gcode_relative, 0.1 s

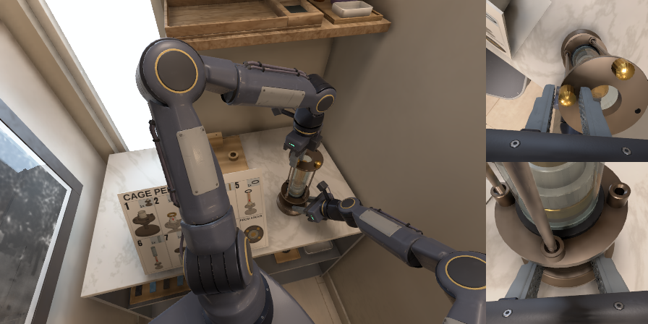R 454 288 767, -8 71 -70, 99 11 0, 50. L 405 324 1027, 0 0 -100, 98 20 0, 26. Base. Head 54 50. Camera 17 63 1541, 38 52 -77, 81 -59 0

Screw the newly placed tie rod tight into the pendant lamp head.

T1 G91 G1 X0.0 Y0.0 Z0.0 A0.0 B0.0 C0.0 S50.1
T2 G91 G1 X0.4 Y-0.1 Z0.2 A0.0 B0.0 C12.6 S26.1
